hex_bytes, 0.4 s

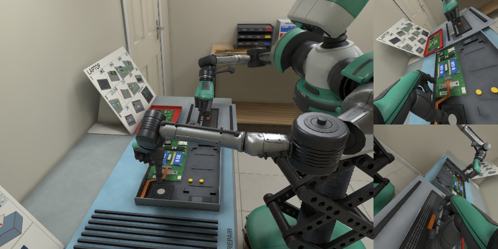R 80 481 1000, -1 100 0, -14 0 -99, 29, tips 16 16 107, 16 77 108, 6 43 74, -10 40 66, -22 39 60. L -96 464 611, 1 100 3, 28 2 -96, 50, tips 15 -3 126, 19 -94 127, 6 -43 94, -10 -40 66, -21 -39 60. Base. Camera 1330, -1 47 88, 100 2 0

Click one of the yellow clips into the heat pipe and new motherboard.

800800800800800800B4180080080080080080080080080080080080080080080080080080080080080040F8078217FA7F87EE7FC7FE7F57AB800800800800800800800800800
